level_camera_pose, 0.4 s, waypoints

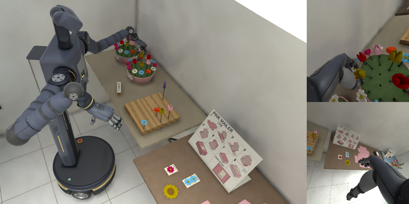R -154 824 687, 0 100 0, 100 0 0, 96, tips 15 -12 123, 21 106 124, 4 106 125, -13 107 122, -28 104 102. L -20 1159 1752, 0 99 -15, -100 -1 -8, 16, tips 15 -24 124, 15 -66 125, 7 -45 62, -10 -43 56, -22 -41 51. Base. Camera 1321, 5 70 71, 100 -7 0
R461706422500600500600500500096t500500500i500500500m500500500r500500500l500500500 L495790688500599485400499492016t500500500i500500500m500500500r500500500l500500500 B500500500

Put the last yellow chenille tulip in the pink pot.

L495790688500599485400499492023t500505500i500495500
